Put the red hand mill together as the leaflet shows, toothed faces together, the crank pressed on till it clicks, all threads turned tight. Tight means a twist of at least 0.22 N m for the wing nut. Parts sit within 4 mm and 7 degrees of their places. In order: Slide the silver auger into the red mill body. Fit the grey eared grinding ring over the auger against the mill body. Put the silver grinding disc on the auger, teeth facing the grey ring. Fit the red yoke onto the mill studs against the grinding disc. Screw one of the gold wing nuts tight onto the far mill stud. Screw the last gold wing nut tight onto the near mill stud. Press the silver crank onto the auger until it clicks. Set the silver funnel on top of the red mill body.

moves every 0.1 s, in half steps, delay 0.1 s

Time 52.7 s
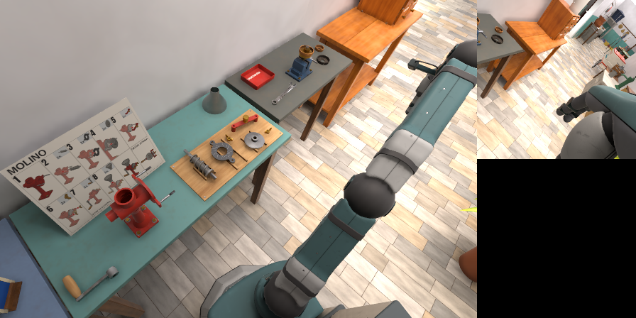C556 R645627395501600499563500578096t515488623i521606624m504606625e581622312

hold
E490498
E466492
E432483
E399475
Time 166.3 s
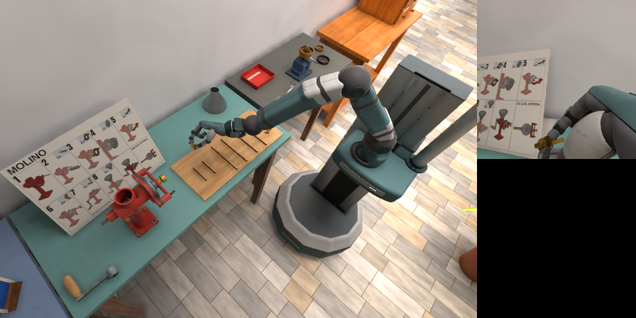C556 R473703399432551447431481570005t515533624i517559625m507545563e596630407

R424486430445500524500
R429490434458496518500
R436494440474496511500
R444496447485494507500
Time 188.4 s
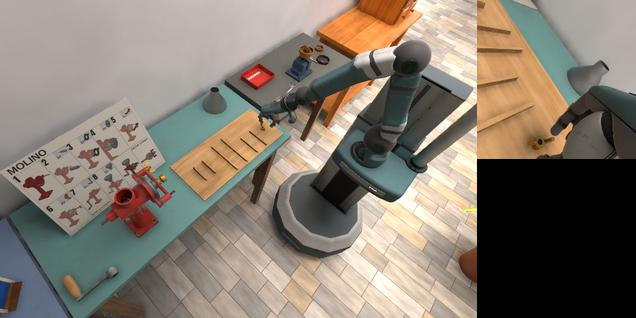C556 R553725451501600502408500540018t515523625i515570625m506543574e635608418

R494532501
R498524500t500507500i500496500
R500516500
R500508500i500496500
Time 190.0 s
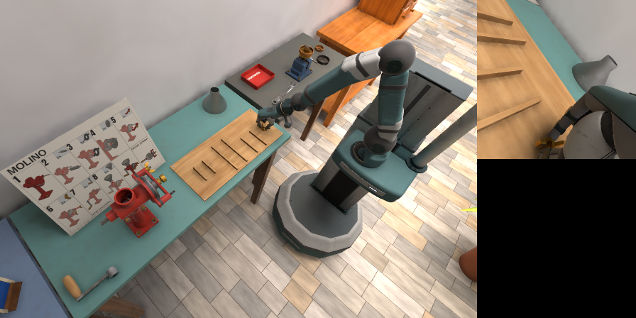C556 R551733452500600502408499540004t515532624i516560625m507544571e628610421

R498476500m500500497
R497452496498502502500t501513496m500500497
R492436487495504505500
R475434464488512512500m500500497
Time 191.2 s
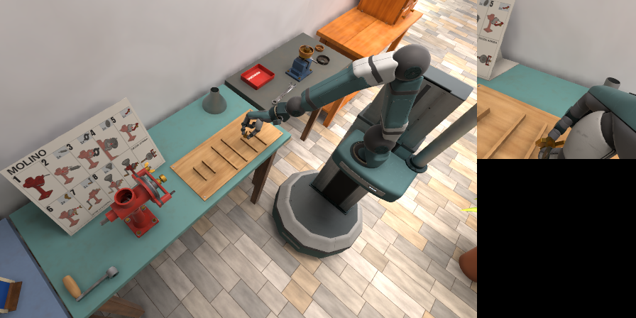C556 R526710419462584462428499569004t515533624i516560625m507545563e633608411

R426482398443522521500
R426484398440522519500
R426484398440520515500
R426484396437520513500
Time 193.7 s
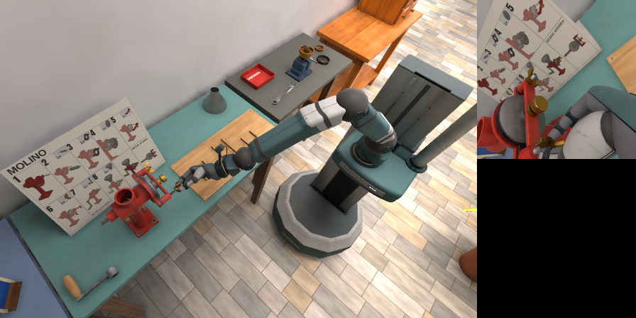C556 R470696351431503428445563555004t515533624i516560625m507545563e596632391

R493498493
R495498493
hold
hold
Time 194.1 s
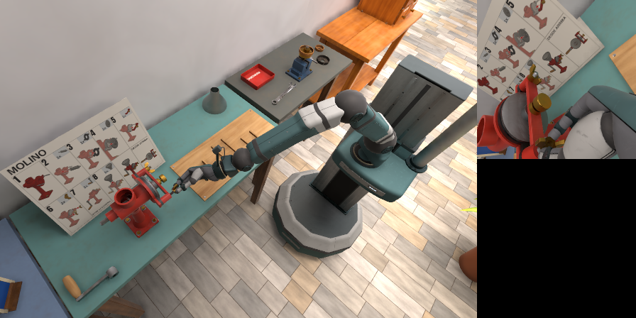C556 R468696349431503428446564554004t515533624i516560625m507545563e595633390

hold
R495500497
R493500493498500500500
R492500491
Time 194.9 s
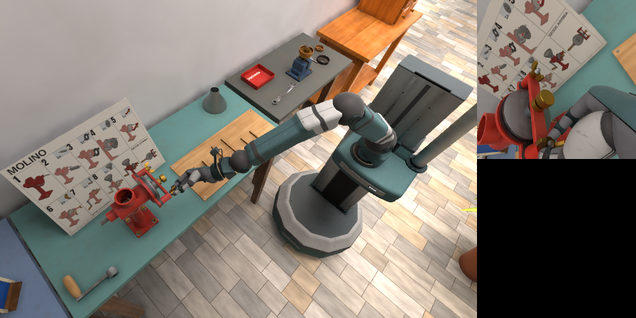C556 R467696347431502428446565554005t515533624i516560625m507545563e594635389

Rt500495500i500505500
Rt500484500i500515500m500498503
Rt500486500m500499507
Rt500490500i500509500m499499509
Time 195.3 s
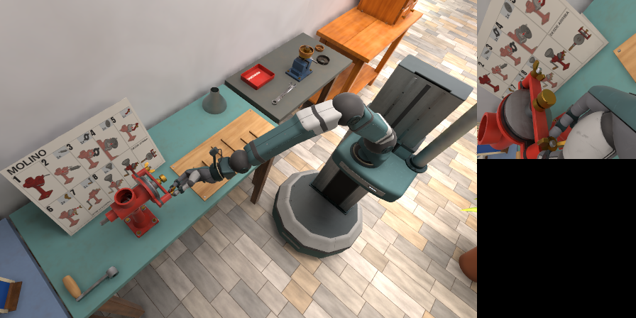C556 R466696347431502428446565554019t515523624i515571625m507544564e593635389

hold
Rm500500505
R502500500500500498500
R506496499493504493500
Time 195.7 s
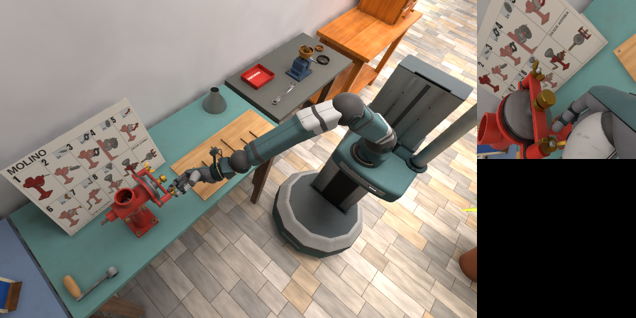C556 R466696347431502428446565554028t515517624i515576625m506543572e593635389

R510492500485508486500
R510490500483508485500
R510492500486508488500
R506496499493504493500
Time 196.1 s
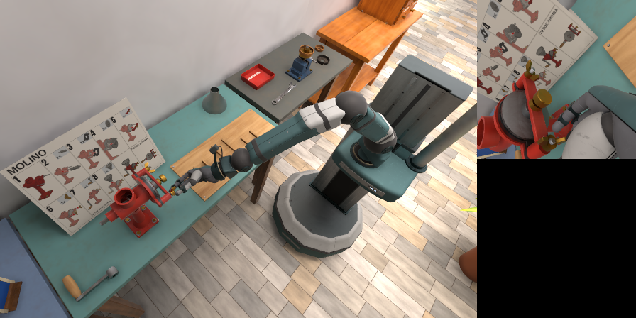C556 R468694347428502430453573550028t515517624i515576625m507543574e595633389

R502498500497502496500
hold
hold
R509504492500498500500
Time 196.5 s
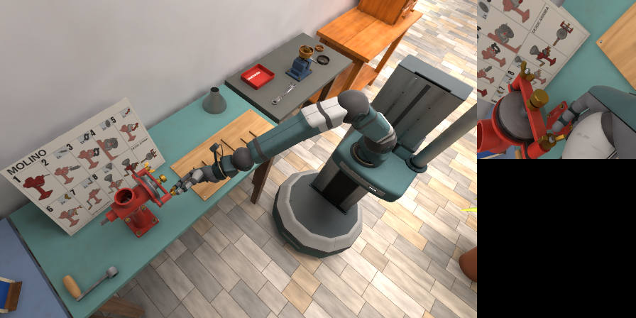C556 R468694347427501432457576548028t515517624i515576625m507543574e596632389

R517508483
R522502478500496500500
R524490475500496500500
R521478480500496500500i499499500
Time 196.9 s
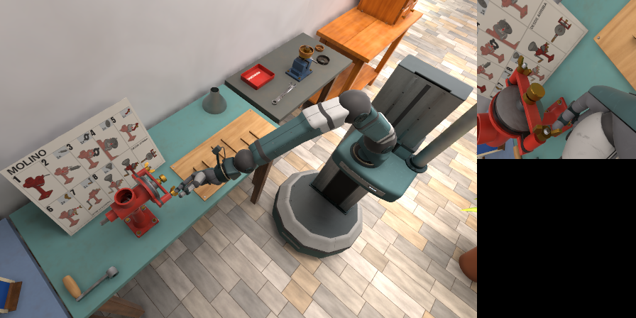C556 R471695345428501431456576547028t515517624i516577625m507543574e597631389

R514468487
R500462498i499496500
R489464508500502500500i500494500
R479472518500504502500
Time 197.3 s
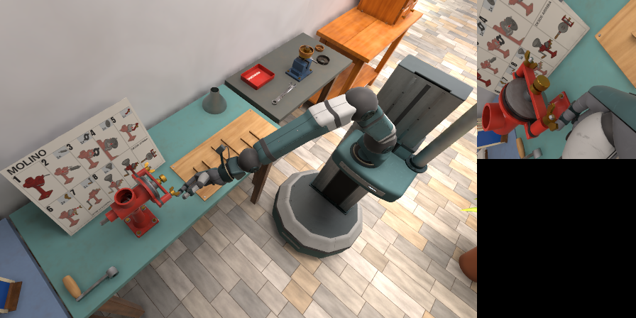C556 R474689342429502430455576547030t515517624i514580625m507543574e600628389

R472484525500504502500i502495500
R472506525500504502500i502496500
R476518523500504502500
R484534513i501502500
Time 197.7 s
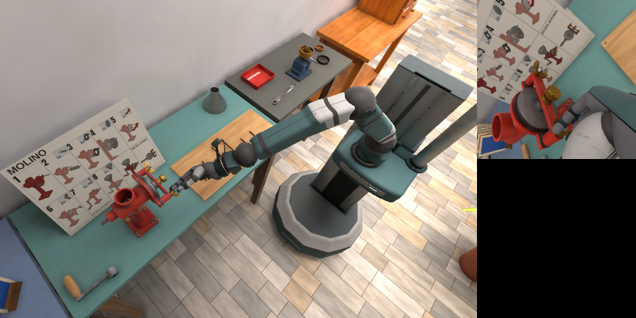C556 R469686346427501431456576548026t515517624i515572625m507543574e599629390

R494540503i501504500
R509538492i500506500
R517532483500498498500
R526516477500496498500i499506500
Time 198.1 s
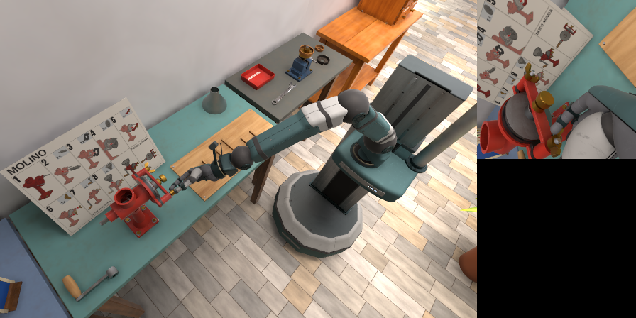C556 R468693347427501432456576548026t515517624i517572625m507543574e596632390

R528500473500496500500i499504500
R524482475500496500500
R517472483500496500500i498499500
R507464493i498497500
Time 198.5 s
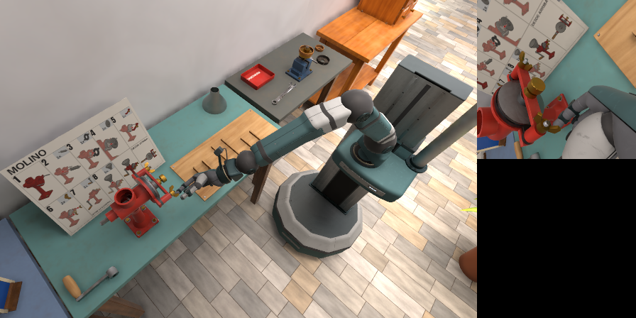C556 R473694343429501430455576547030t515517624i516581625m507543574e598630388

R494462503500500500500i499494500
R484468513500502500500i501493500
R476476523498504502500i502492500
R468492528500504502500i502495500
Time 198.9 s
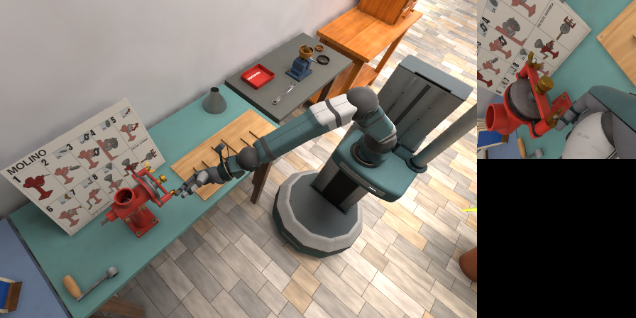C556 R472687343428502430456576547029t515517624i513578625m507543574e600629389

R470510526500504502500i502496500
R479526520
R490540510500502500500i501502500
R502540498500500500500i500504501
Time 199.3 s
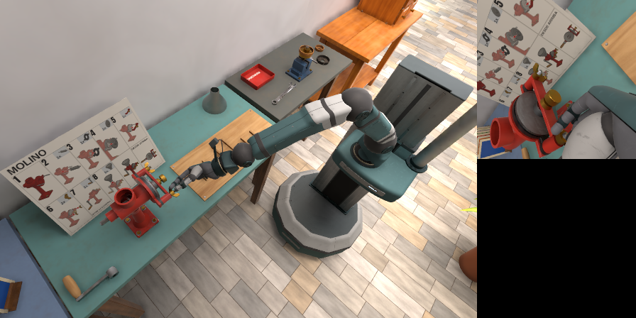C556 R468688347427501432457576548025t515517624i516571625m507543574e597631390

R512536488500498500500i500506501
R523522480500496500500i499506501
R528508475500496498500i499505500
R526490473500496500500i499503500
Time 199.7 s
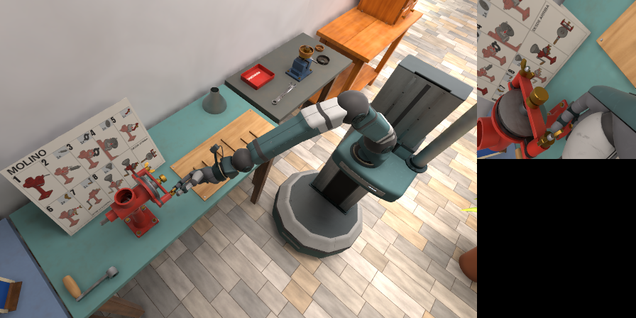C556 R469695346427501431456576548028t515517624i516576626m507543574e596632389

R520478478500496500500
R510468488i499498499
R502460498i499495499
R489464508500502500500i500493499
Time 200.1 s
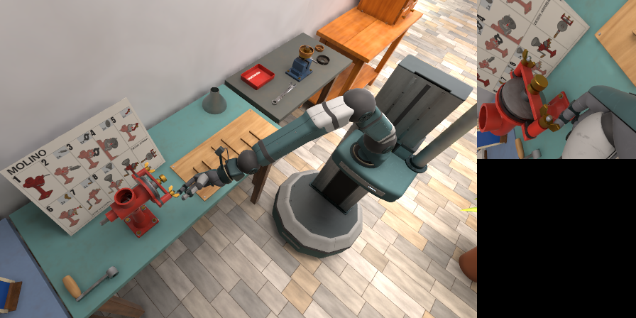C556 R473691342429501429455576546031t515517624i515583626m507543574e599629388

R479472518500504500500i501492500
R470484526500504502500i502493500
R470504528500504502500
R478520522500504502500i502498500
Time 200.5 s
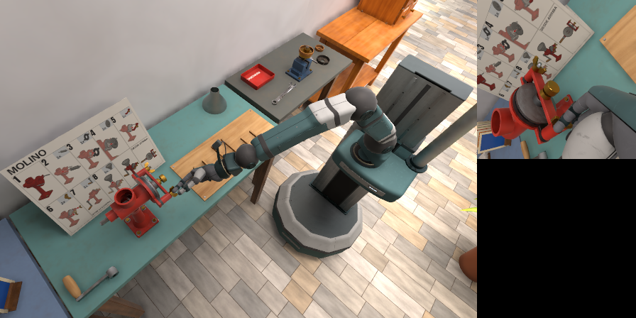C556 R469686345428501431456576547027t515517624i514574625m507543574e598630390

R484536513
R496540503i501504501
R507538493500498500500i500505501
R517528483i499506501
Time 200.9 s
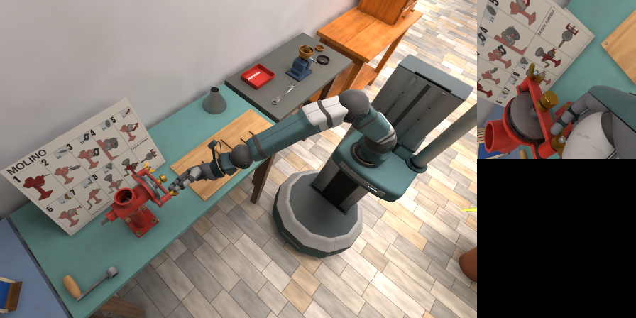C556 R467692347427501432457576548025t515517624i516572625m507543574e596633389

R524516477500496500500i499506500
R528500473500496500500i499504500
R526484475500496500500
R517470483i499499500
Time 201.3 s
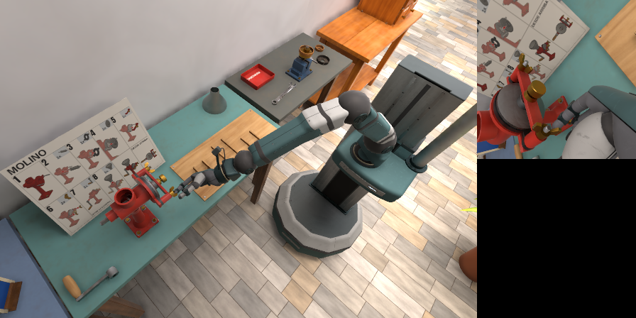C556 R471695344428501430455576547029t515517624i516579626m507543574e597632388

R507464493i499497500
R494462503i499495500
R484468513500502500500i500493500
R474478523500504500500i502492500
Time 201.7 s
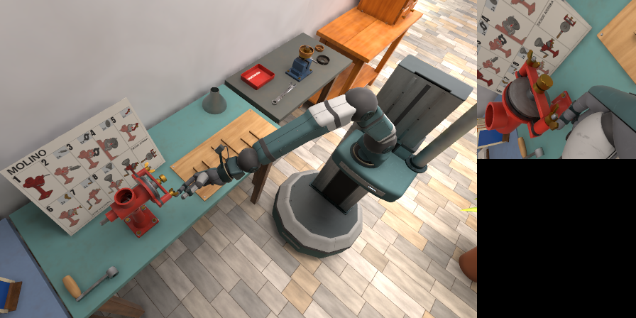C556 R473689342429501429455576546031t515517624i513582625m507543574e600629388

R468492528500504502500
R472514525500504502500i502496500
R479530520
R491538508i501503500
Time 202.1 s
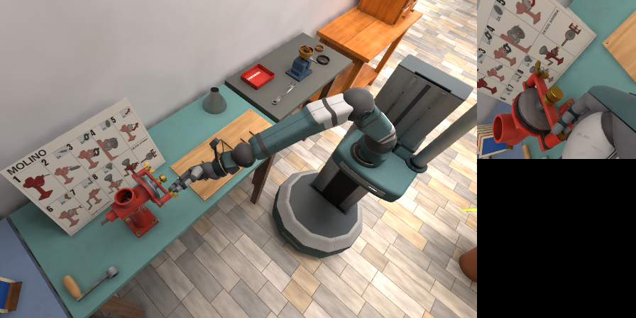C556 R468688347427501432457576548025t515517624i515571625m507543574e597631390

R502538498i500505500
R510530490500498500500i500506500
R514522485i499506500
R512512488i499505500
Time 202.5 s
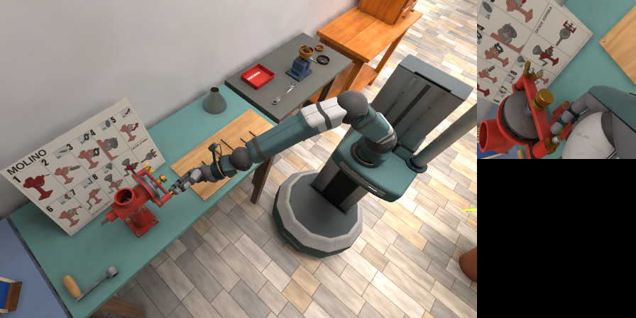C556 R468694346427501432456576548027t515517624i516574625m507543574e596633389

Ri499504500
R502500498500500500500
Ri499500500
hold
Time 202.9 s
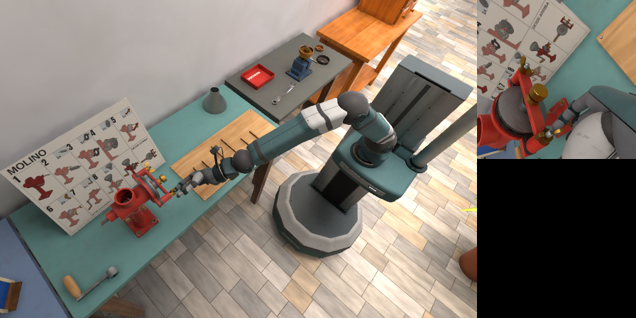C556 R469695345428501431456576547029t515517624i516579625m507543574e596633389

hold
R505500495i499498500
R508500490500498498500
R512498488i499497500
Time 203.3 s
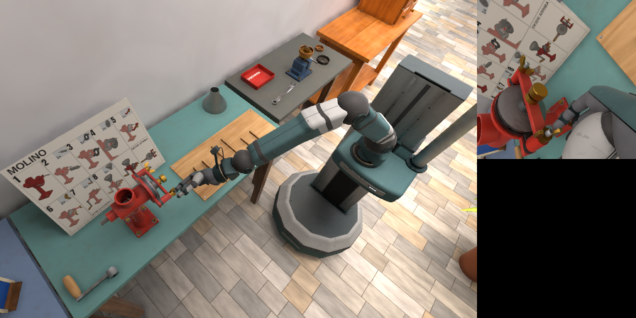C556 R469695345428501431456576547029t515517624i515579625m507543574e596633389

R512498490500498500500
R510496490i499496500
R508492490500498500500
R508486490i500495500
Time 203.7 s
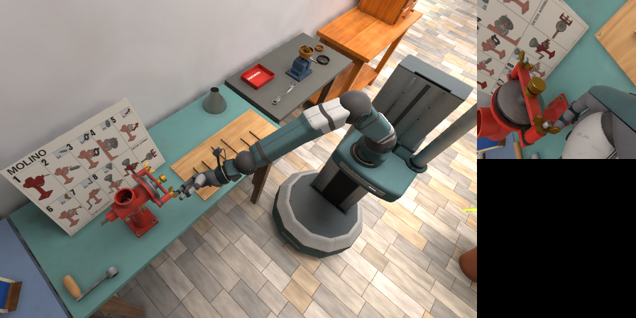C556 R471694343429501430456576547029t515517624i514579625m507543574e597632388

R507480493
R505476495i501493500
R502474498i501491500
R500474500i502489499
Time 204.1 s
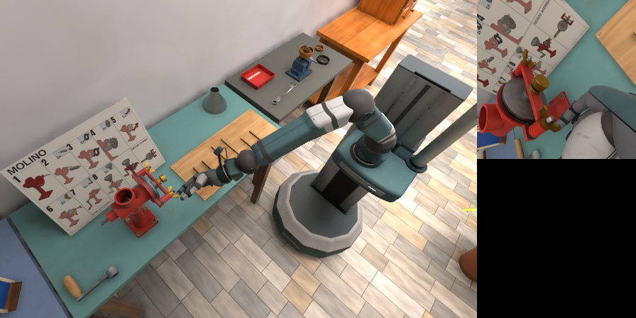C556 R473692342429502430456577547031t515517624i513583626m507543574e599630388

R496474501i503487499
R494474503i503484499
R495474505i504481499
Ri504479498
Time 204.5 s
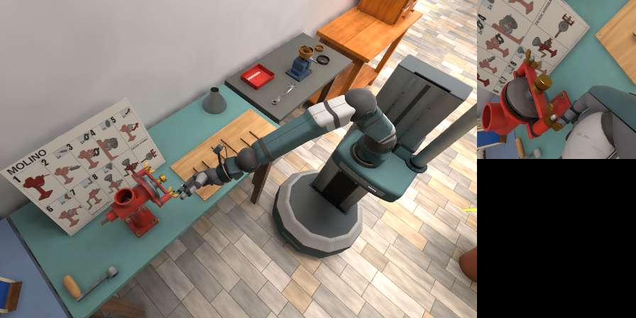C556 R473690341429503430457577547032t515517624i512585625m507543574e600629388

Ri505478498
R493480507i505476497
Ri505475497
R495478507i506474496
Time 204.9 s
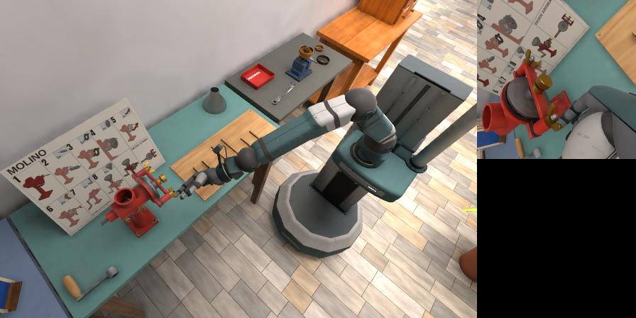C556 R472690341429503430458578547031t515517624i513583625m507543574e600629388

Ri506474496
Ri506473496
Ri506472495
Ri506471495
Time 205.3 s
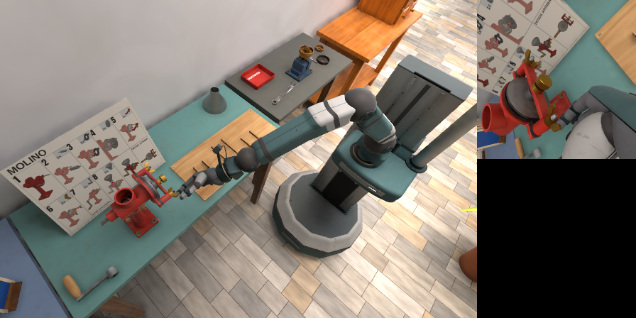C556 R472690341429503430458578547031t515517624i513582625m507543574e600629388

hold
Ri506471494
R495472507i506471494
R495470507i506470494
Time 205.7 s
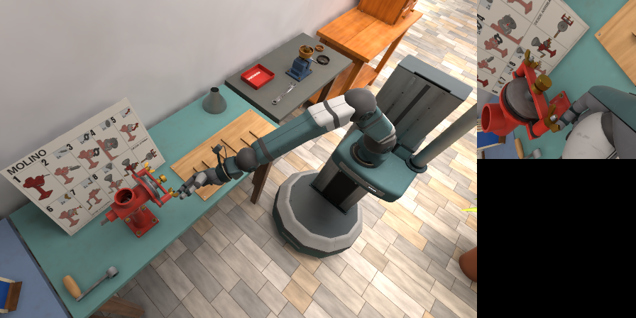C556 R472690342429504430458578547030t515517624i513580625m507543574e600629388

R496468509i507470493
Ri507469493
R494470509
R494468509499500508500i506469492
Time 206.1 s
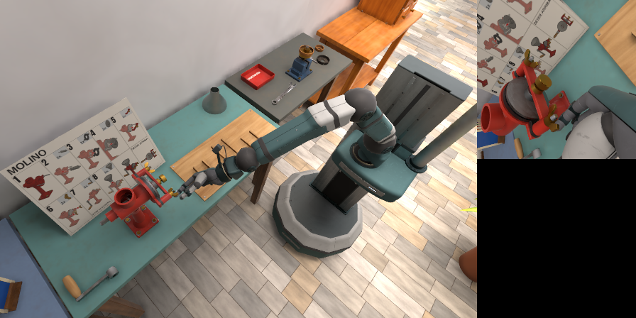C556 R472690341429504430459578547029t515517624i515579625m507543574e600629388

Ri505468492
hold
Ri505468492
hold
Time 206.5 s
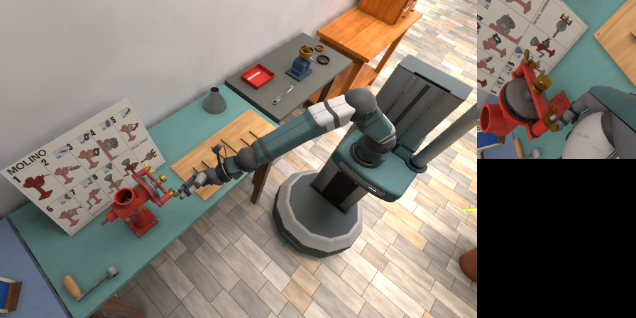C556 R472690341428504430459578547029t515517624i514578625m507543574e600629388

R495470507i506467491
R499486504
R508504501502498510500
R530508521
R557506546507500507500
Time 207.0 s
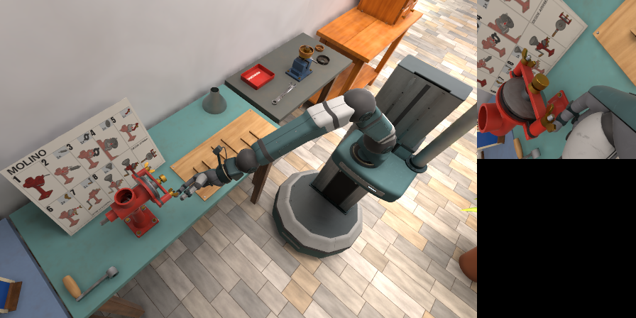C556 R473692341429502430457578546024t515517624i520569625m507543574e600628388

R579514565528490509500i500488495
R586538560553478511500i497519506
R581546542567468510500i495527508
R577542533569464512500i495524506
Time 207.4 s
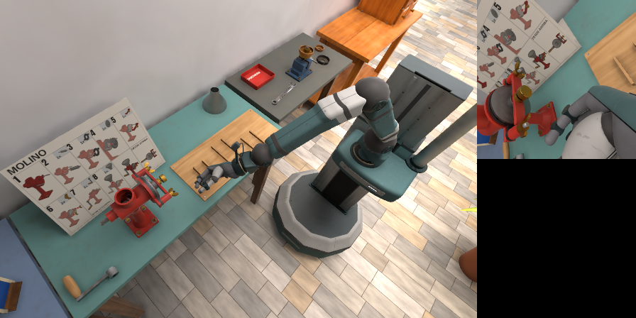C556 R487695351434511426448565556016t515517624i520552619m507543574e607621393

R570542528569462512500
R567542522569462510500
R569540520567460508500i500502500
R566538518565458509500
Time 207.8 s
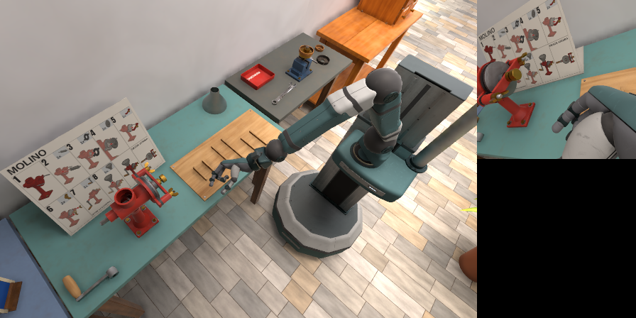C556 R503705357452545425428529563027t515517624i515575625m507543574e614617396

R562536515561460509500
R555532514556462508500
R549528511548466506500
R542524509542470505500
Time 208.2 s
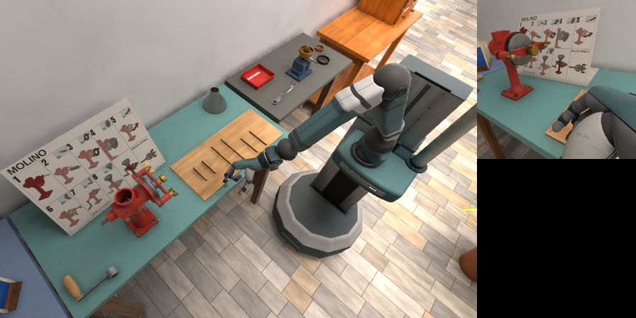C556 R517713362467573439411498546028t515517624i515576625m507543574e619614398

R536520506533474504500
R529516505527480503500
R517510503514488501500
R506504499506496501500
